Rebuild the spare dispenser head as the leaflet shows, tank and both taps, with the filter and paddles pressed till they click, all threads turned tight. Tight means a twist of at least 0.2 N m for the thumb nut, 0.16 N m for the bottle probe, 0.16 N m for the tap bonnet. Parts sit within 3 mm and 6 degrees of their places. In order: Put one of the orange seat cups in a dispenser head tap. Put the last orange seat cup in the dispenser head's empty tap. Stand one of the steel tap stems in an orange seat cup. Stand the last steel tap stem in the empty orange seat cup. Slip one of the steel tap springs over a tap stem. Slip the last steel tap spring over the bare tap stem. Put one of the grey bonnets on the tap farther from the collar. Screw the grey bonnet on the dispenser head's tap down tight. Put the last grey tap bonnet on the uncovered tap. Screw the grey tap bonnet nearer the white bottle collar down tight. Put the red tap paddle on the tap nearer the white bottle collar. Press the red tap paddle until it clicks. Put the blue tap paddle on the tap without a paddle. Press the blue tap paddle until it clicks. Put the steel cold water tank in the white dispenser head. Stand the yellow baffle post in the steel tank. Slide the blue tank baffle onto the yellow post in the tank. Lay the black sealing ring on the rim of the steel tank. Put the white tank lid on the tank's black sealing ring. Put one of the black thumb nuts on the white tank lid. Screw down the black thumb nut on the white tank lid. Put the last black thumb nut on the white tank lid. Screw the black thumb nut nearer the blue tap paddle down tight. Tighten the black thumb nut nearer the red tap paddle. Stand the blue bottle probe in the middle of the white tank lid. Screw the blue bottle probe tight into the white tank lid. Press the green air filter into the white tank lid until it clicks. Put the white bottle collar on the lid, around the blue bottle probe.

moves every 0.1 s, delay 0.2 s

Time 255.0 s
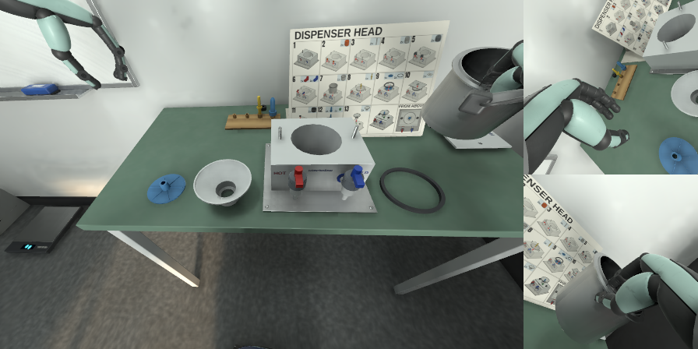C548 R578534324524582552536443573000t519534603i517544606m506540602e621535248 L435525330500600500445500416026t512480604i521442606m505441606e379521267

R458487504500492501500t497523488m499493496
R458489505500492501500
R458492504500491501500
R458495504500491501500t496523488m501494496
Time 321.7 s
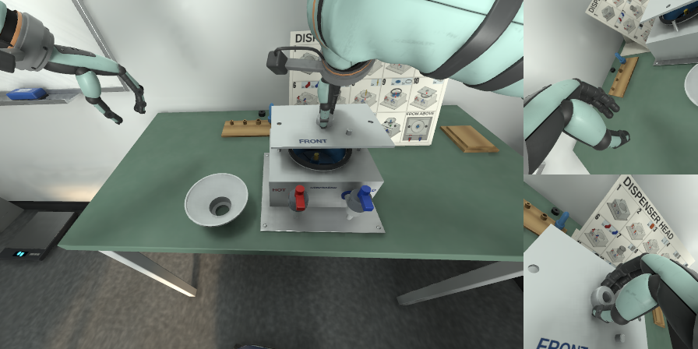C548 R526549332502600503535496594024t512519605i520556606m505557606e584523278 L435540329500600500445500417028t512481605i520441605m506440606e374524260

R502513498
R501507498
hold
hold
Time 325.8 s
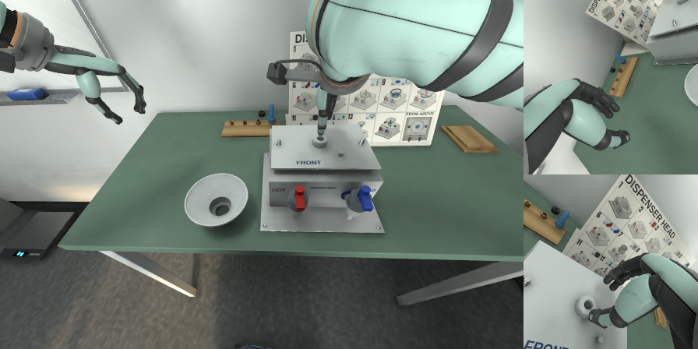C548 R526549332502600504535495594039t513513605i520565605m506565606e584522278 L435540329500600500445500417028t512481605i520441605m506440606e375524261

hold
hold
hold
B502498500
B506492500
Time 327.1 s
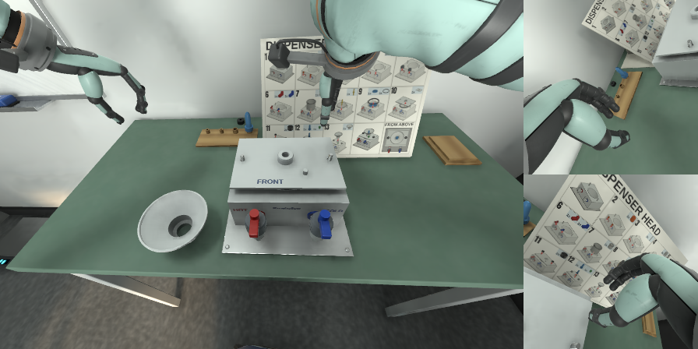C548 R526546332503600504535495594039t513513605i520565605m506565606e587521280 L435541330500600500445501417028t512481605i520441605m506440606e378525263

B539451499
B537453499
B534457500
B530463500
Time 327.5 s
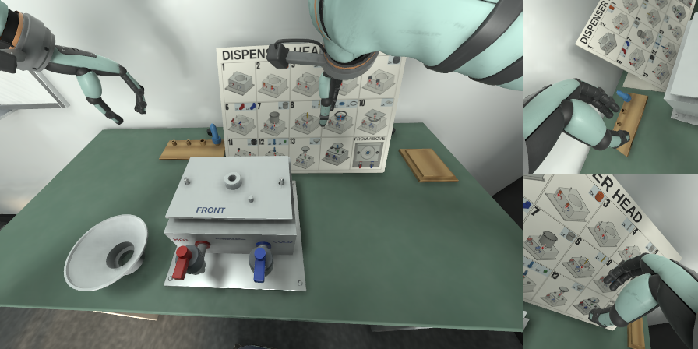C548 R526546332502600504535495594039t513513605i520565605m506565606e586520279 L435540329500600500445500417028t512481605i520441605m506440606e377524262

B524470500
B518478500
B511487500
hold
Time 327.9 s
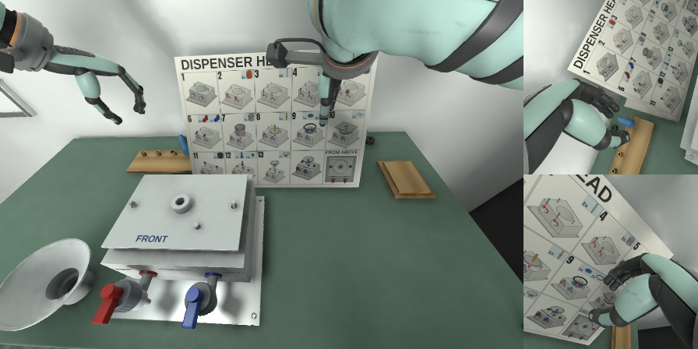C549 R526546332502600504535495594039t513513605i520565605m506565606e584520278 L435540329500600500445500417028t512481605i520441605m506440606e374524260

hold
hold
hold
hold
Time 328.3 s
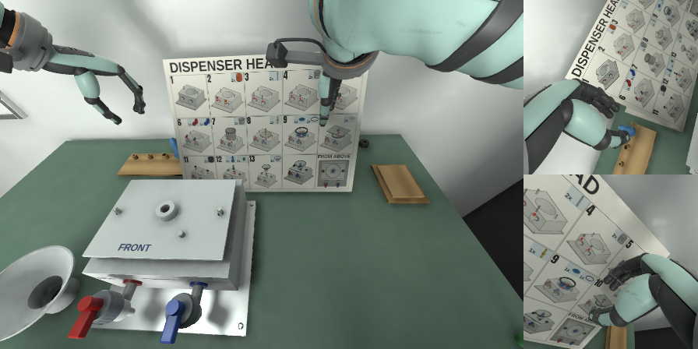C548 R526546332503600505535495594039t513513605i520565605m506565606e584520278 L435540329500600501445501417028t512481605i520441605m506440606e375524260

hold
hold
hold
R510496492500497500500
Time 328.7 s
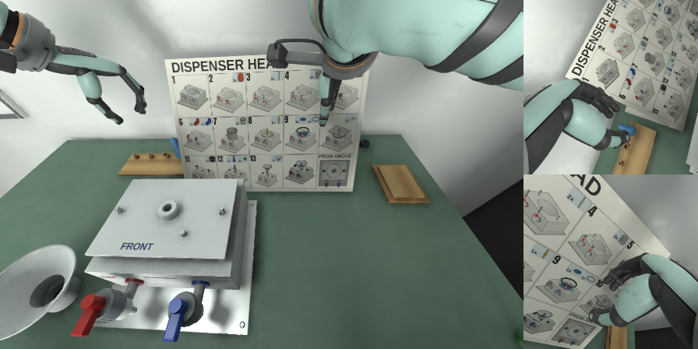C548 R526546332502600504535495594039t513513605i520565605m506565606e583521278 L435541329500600500445500417028t512481605i520441605m506440606e374524260

R521494488500493500500
R531490490499488501500
R537486496499484501500
R540486504499482500500
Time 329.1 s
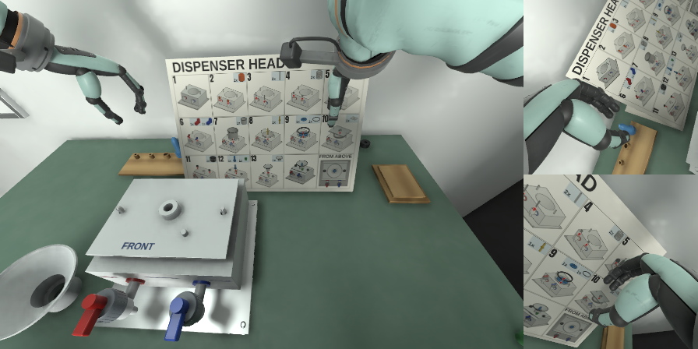C548 R532545329502600505527495596039t513513605i520565605m506565606e593523274 L435541329500600500445500417028t512481605i520441605m506440606e375524260

R541488512498481500500e521526491
R541493520498481500500
R541502526499482500500
R537514530500482500500
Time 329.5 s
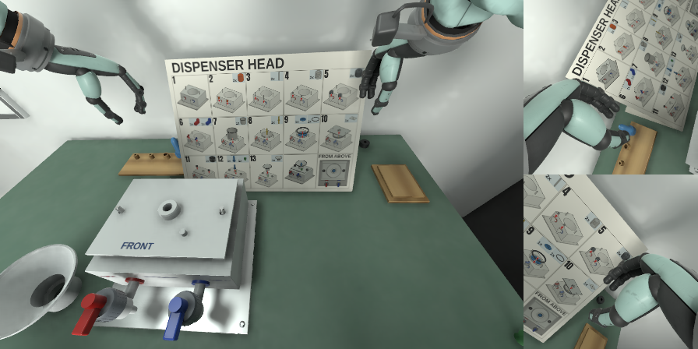C548 R549540333500600503500497600039t513513605i520565605m506565606e603533269 L435540329500600500445501417028t512481605i520441605m506440606e374524261

R532524532500483499500
R525533531500485499500
R518540528500487499500
R512545525500489500500
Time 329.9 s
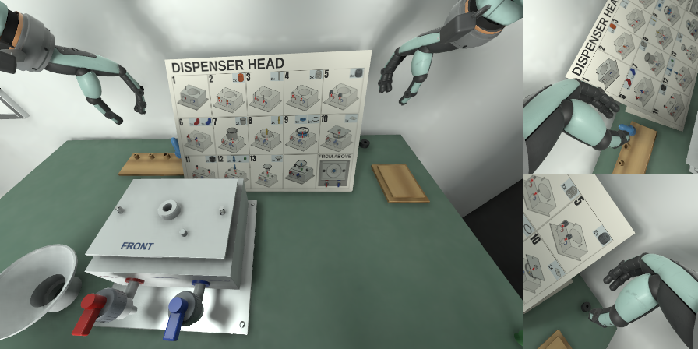C548 R564547347499600501474499596039t513513605i520565605m506565606e603544270 L435540329500600500445500417028t512481605i520441605m506440606e374524260

R509546523500490500500
R506545520501492499500
R503543516501494499500
R501536512
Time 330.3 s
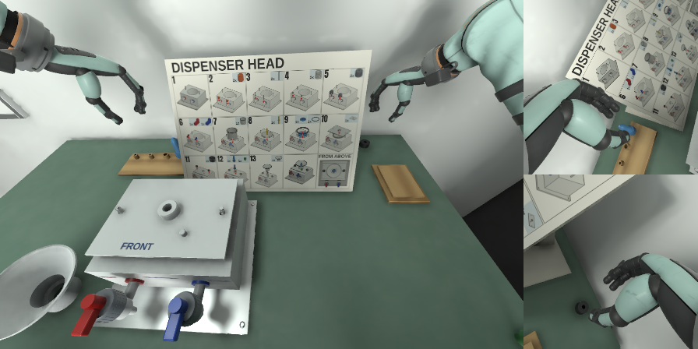C548 R570570359499600500457500590039t513513605i520565605m506565606e598554273 L435540329500600500445500417028t512481605i520441605m506440606e374524260

R499526508
R498513504
R499503500
hold
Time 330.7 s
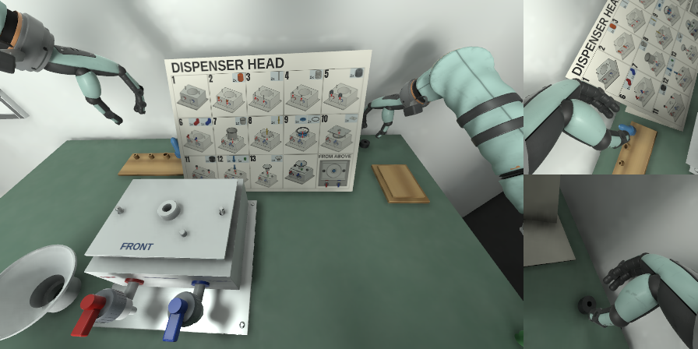C548 R571582363499600500454500589039t513513605i520565605m506565606e594559274 L435540329500600500445500417028t512481605i520441605m506440606e374524260

R500498498500499500500
hold
hold
R501509499
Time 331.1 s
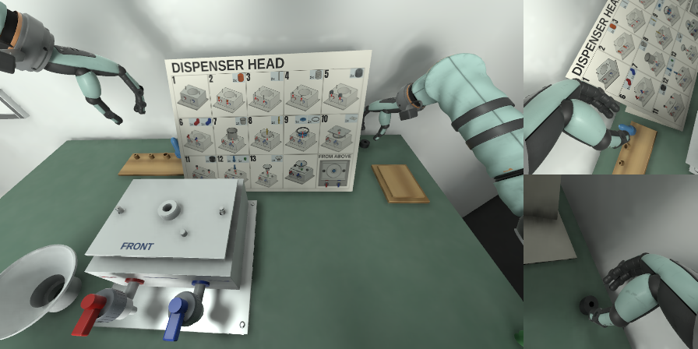C548 R571583364500600500454500589039t513513605i520565605m506565606e594559275 L435540329500600500445500417028t512481605i520441605m506440606e374524260

R502520499
R502521498
R501516498
R500508498
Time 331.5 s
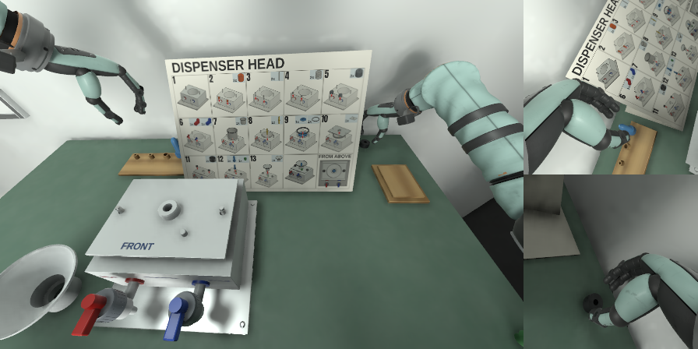C548 R571589364500600500453500589039t513513605i520565605m506565606e594563274 L435541329500600500445500417028t512481605i520441605m506440606e374524260

hold
hold
Rt500503500i500497500m500496500
R501499499500501500500t500505500i500495500m500494500
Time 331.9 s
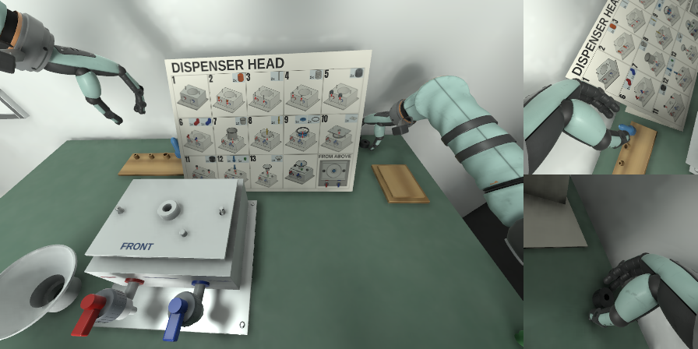C548 R571592364500600500453500589039t513513605i520565605m506565606e594564273 L435540329500600500445500417028t512481605i520441605m506440606e374524260

Rt500505500i500495500
Rt500505500i500495500m500494500
Rt500505500i500495500m500494500
Rt500505500i500494500m500494500
Rt500505500i500494500m500494500
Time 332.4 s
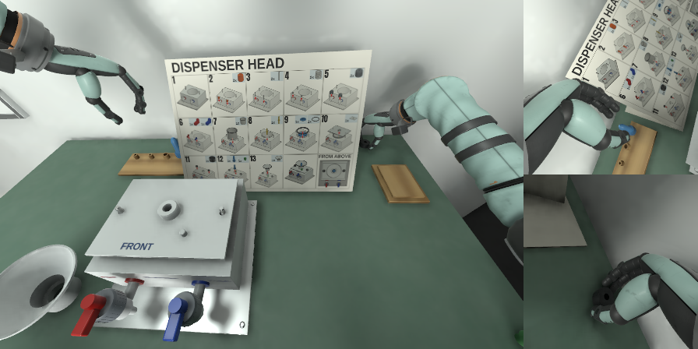C548 R571592364500600500454500589027t513519605i520559605m506558606e594564273 L435540329500600500445500417028t512481605i520441605m506440606e374524260

Rt499500500i500494500m500499499
Ri500494500
Rt500507498i500498499m500496498
Rt501513497i499498498m500494498
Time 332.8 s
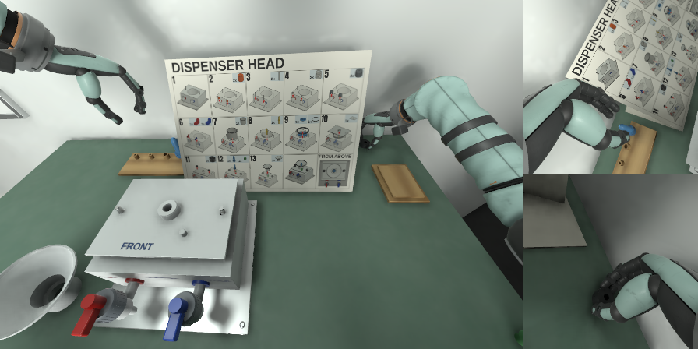C548 R571592364500600500454500589022t513520605i520553606m506554606e594564273 L435540329500600500445500417028t512481605i520441605m506440606e374524260

hold
Ri499497499m499494498
Rt501510498
hold
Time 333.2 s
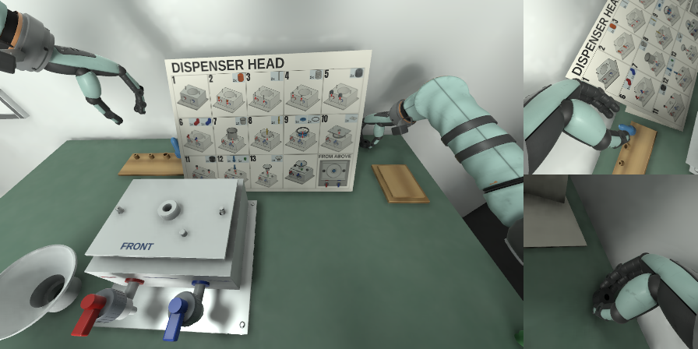C548 R571592364500600500454500589020t513521605i520553605m506554605e594564273 L435540329500600500445500417028t512481605i520441605m506440606e374524260

hold
hold
hold
hold
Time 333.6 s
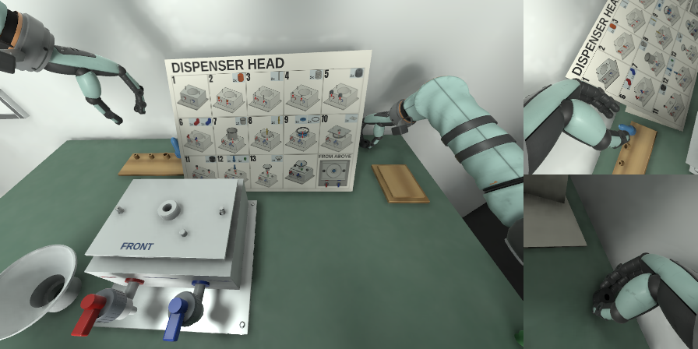C548 R571592364500600500454500589020t513521605i520553605m505554605e594564273 L435540329500600500445500417028t512481605i520441605m506440606e374524260

R500488495
R499478490
R498470482500499500500
R497466473500497500500t501511498i499495499m500493498
R495463467500493500500t501512497
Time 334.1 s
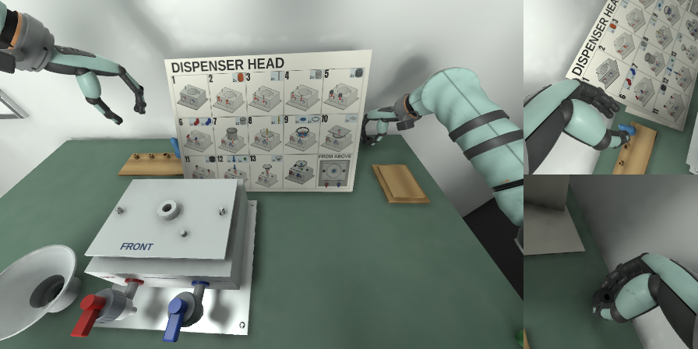C548 R571583358500600500453500588020t513522605i520553605m505554605e598562271 L435540329500600500445500417028t512481605i520441605m506440606e374524260

R493462464500490501500t501514496i499494498m500492497
R490464462499487501500
R487466461499486500500
R484467460499485501500
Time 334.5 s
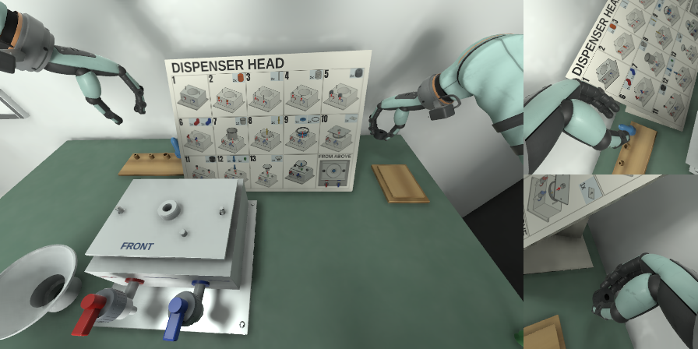C548 R568569345500600501442499581019t514522605i520553605m505554606e606558266 L435540329500600500445500417028t512481605i520441605m506440606e374524260

R481469460499484501500
R478473460499483501500
R474476460498482501500
R471479461498482500500
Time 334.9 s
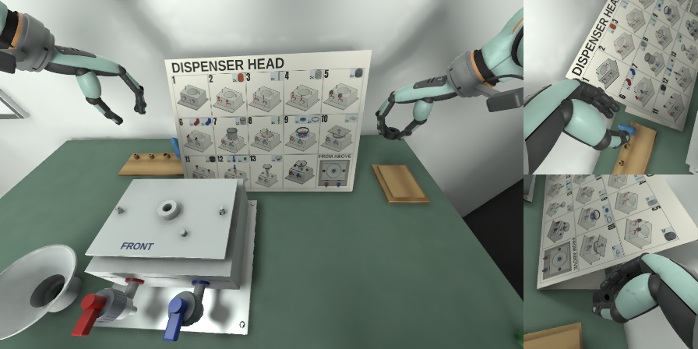C548 R559556328500600502425499566019t514522605i520553605m505553606e611552262 L435540329500600500445500417028t512481605i520441605m506440606e374524260

R469482462499482500500
R467486465499482501500e492497509
R466489468499481501500
R465492472499481501500
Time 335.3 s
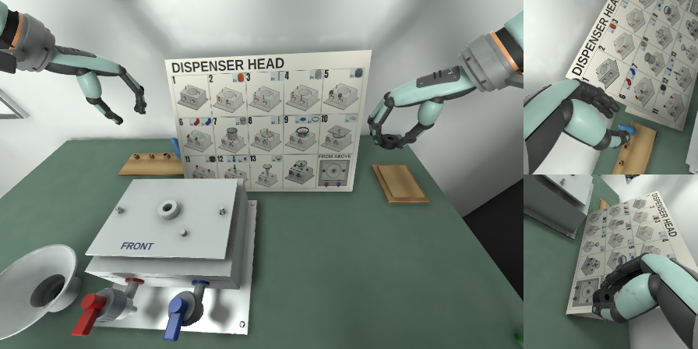C548 R546549312501600501410500543019t514522605i520553605m505553606e611547263 L435540329500600500445500417028t512481605i520441605m506440606e374524261

R463494476499481501500
R463497480499481501500
R463499484499482501500t500513497m500491497
R464500489500482501500t499511497i500496499m500492497
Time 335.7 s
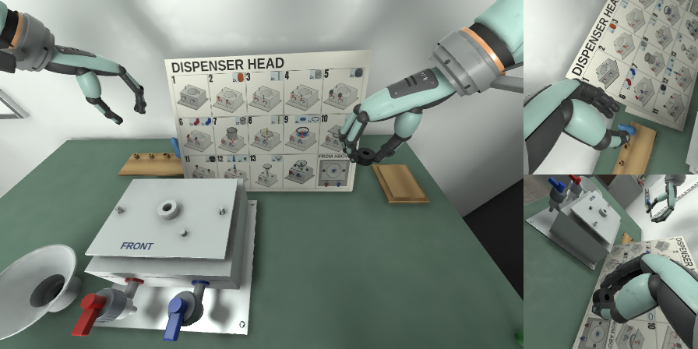C548 R530547301500600500401500516019t514522605i520553605m505553606e603546270 L435540329500600500445500417028t512481605i520441605m506440606e374524261

R465501494500482500500t499510498i500497499m500493497e467506521
R467502500500482500500e464507521
R468502505500482501500t500512497i499496499m499492497
R470502510500482501500t501514496
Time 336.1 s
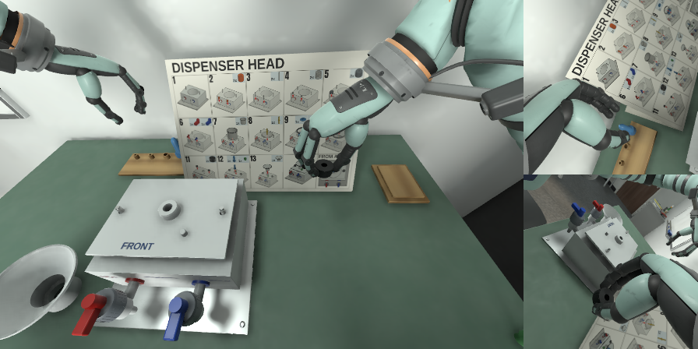C548 R514548299501600500401501488019t513521605i520553605m506553606e589547279 L435540329500600500445500417028t512481605i520441605m506440606e375524261

R473501515500484501500m499492496
R479501516500489500500
R486500514501495500500i499495499m500491496
R493499508
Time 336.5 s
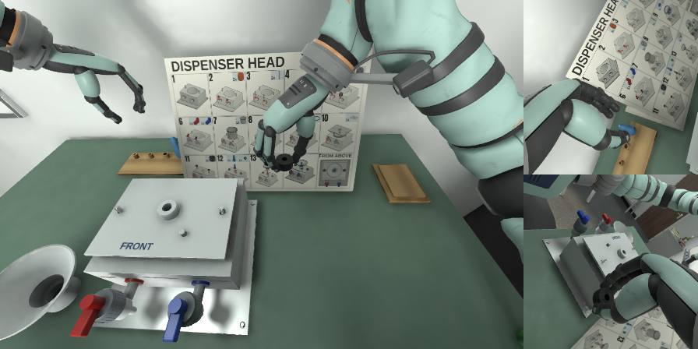C549 R502549305501600498406500465019t513522604i520553605m505553605e574545285 L435540329500600500445500417028t512481605i520441605m506440606e375524260

hold
hold
hold
hold
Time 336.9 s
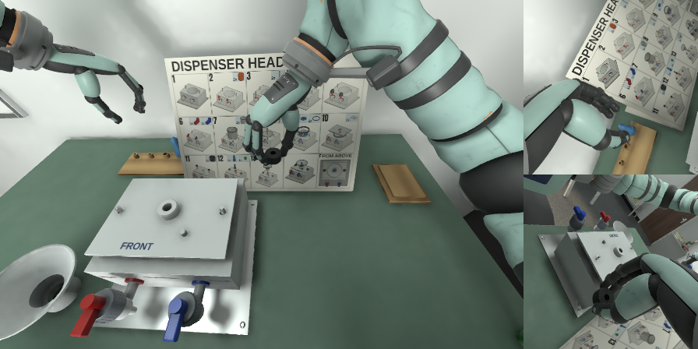C549 R500549307500600499407500464019t513522604i520553605m506553605e571545285 L435540329500600500445500417028t512481605i520441605m506440606e375524260

hold
R502499500
hold
hold
hold
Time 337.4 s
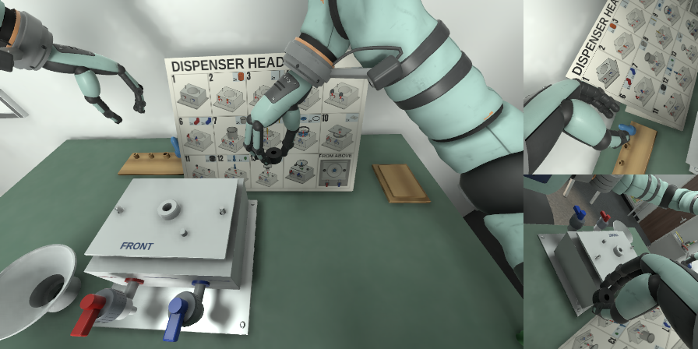C549 R500549308500600499407500464019t513521604i520553605m506553605e572545285 L435540329500600500445500417028t512481605i520441605m506440606e375524260

B499503500
B496511500
B491522500
B487533500
R495497497 B483542499
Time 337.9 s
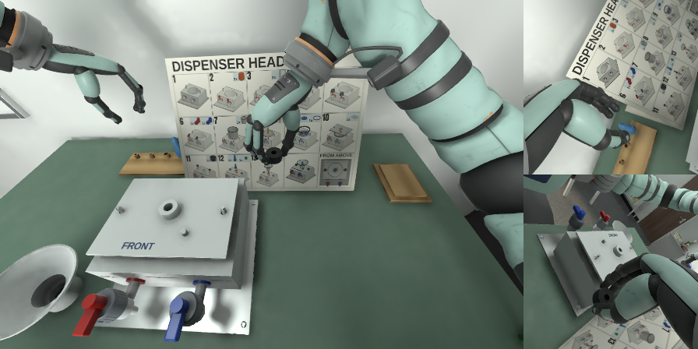C549 R500549307500600499407499464019t513521604i520553605m506553605e568545284 L434540329500600500445500417028t512481605i520441605m506440606e371524259

B480550499
B477555500
B476558500
B477558500
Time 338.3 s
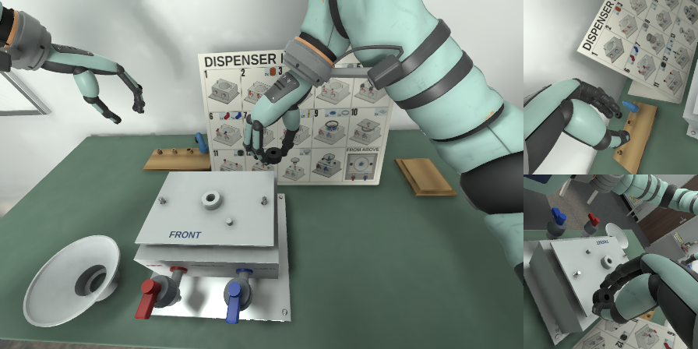C549 R500549307500600500407500464019t513521604i520553605m506553605e568545284 L435540329500600500445500417028t512481605i520441605m506440606e371524259

B478556500
B479551500
B482544500
B486535500
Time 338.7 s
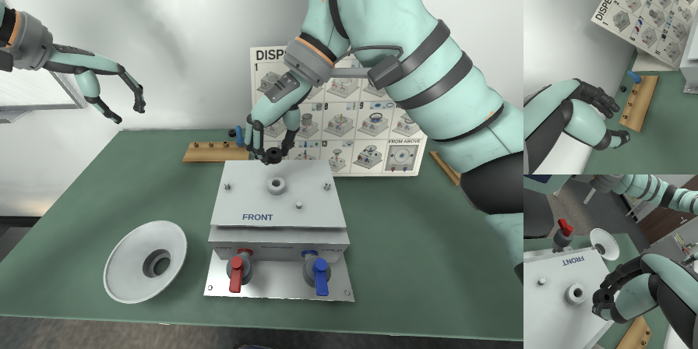C549 R501549308500600500407500464019t513521604i520553605m506553605e570545285 L435540329500600500445500417028t512481605i520441605m506440606e373524260

B490525500
B495513500
hold
hold
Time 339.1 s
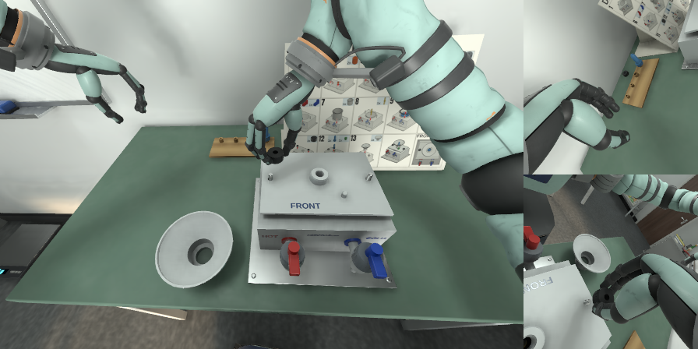C548 R501549308501600500407500464019t513521604i520553605m506553605e573545285 L436540329500600500445501417028t512481605i520441605m506440606e376524261

hold
hold
hold
hold
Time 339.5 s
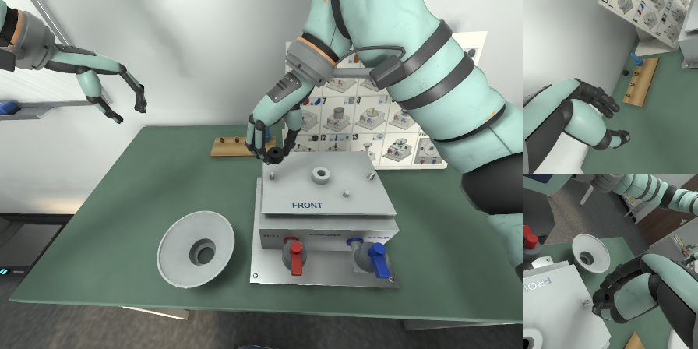C549 R500549307500600499407500464019t513521604i520553605m506553605e571545285 L435540329500600500445500417028t512481605i520441605m506440606e374524260

hold
hold
R500507499
R499514499500499500500
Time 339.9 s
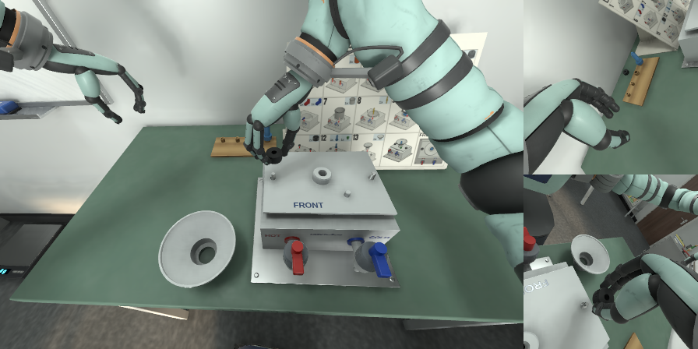C549 R500549308500600499407500464019t513521604i520553605m506553605e572545285 L435540329500600500445500417028t512481605i520441605m506440606e375524260

R500515499
R501514499
R501508499
hold
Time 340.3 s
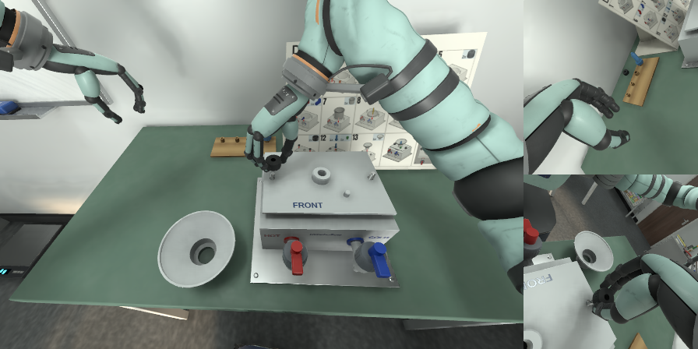C549 R500555308500600499407500464019t513521604i520553605m506553605e572550285 L435540329500600500445500417028t512481605i520441605m506440606e375524260

hold
hold
hold
R500498498
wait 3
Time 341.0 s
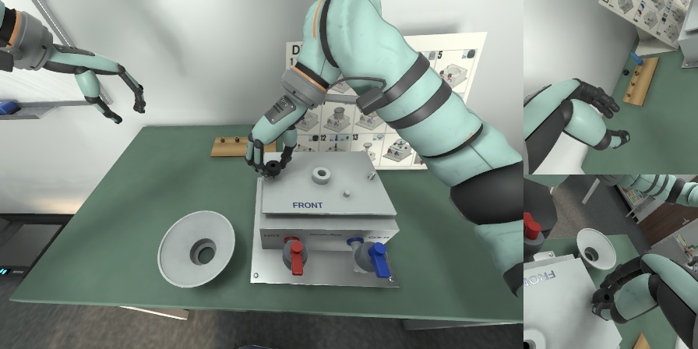C549 R500557308500600499407500464019t513521604i520553605m506553605e572551285 L435540329500600500445500417028t512481605i520441605m506440606e375524260

R501500498
R500502498
R500503498
R501503498
R501502499
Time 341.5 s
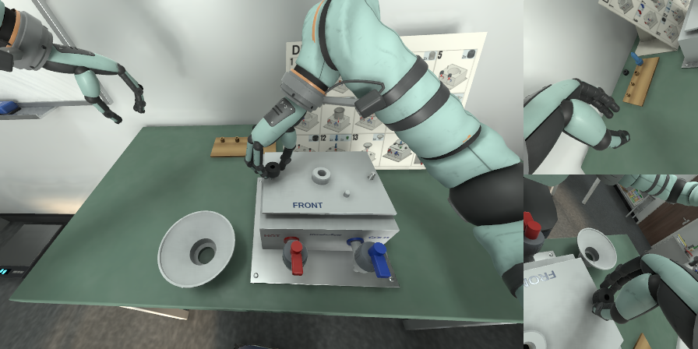C549 R500558307500600499407500464019t513521604i520553605m506553605e572552285 L435540329500600500445500417028t512481605i520441605m506440606e375524260

R501502499
hold
hold
hold
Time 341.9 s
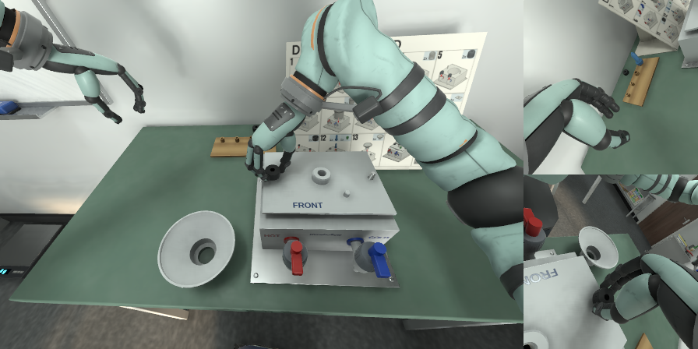C549 R500560307500600499407500464019t513521604i520553605m506553605e572553285 L435540329500600500445500417028t512481605i520441605m506440606e375524260

R501501499t501514497m499490496
R500503500501504501500
R500502500501523500500
R501499499501543499500e520507493
R501499499501551500500
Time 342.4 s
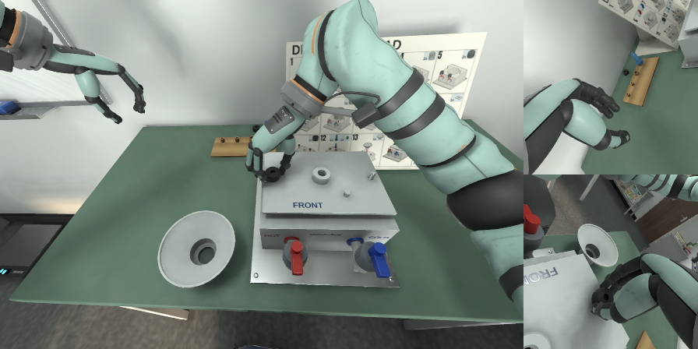C549 R499561308500600500402500478019t514521605i520553605m505552605e575554284 L435540329500600500445500417028t512481605i520441605m506440606e375524260

R501499499500553501500
R502499499500554501500e515480497
R501499499500554500500
R501499498500553500500
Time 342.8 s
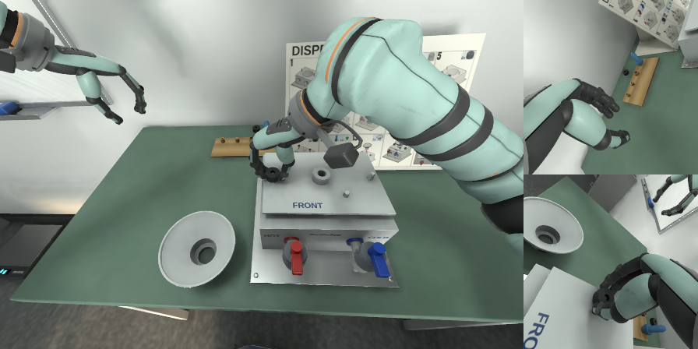C548 R499561308501600500422501563019t513521605i520553605m505553605e583550282 L435540329500600500445500417028t512481605i520441605m506440606e375524260

R501499498501553500500e486452502
R501499498501554500500
R501499498500554500500
R500499498500554499500
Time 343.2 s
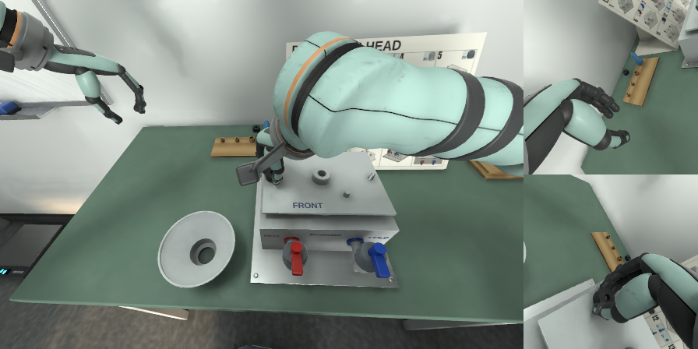C548 R499561308500600500482500598019t513522605i520553605m505554605e578528282 L435540329500600500445500417028t512481605i520441605m506440606e375524260

R501498497501550499500t501510498i500496499m500492497e454450489
R501498497501532499500t500503499i500499499m500497499
R500498498500509500500t500499500i499500500m499500500
R501499498500480500500t500498500i499501500m499500500
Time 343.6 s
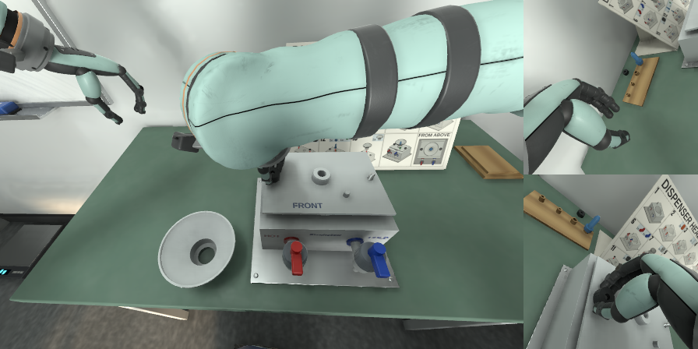C548 R500561308501600500547500588019t512522605i520554606m506555606e562507278 L435541329500600500445500417028t512481605i520441605m506440606e375524260

R501499497500457500500t501497500i500501500m500501499
R501499498500448500500t500497500i500502500e542564513
R501499499500446500500t500495500i500506500m501505500
R501499499500446501500t500497500i500506500m500505500
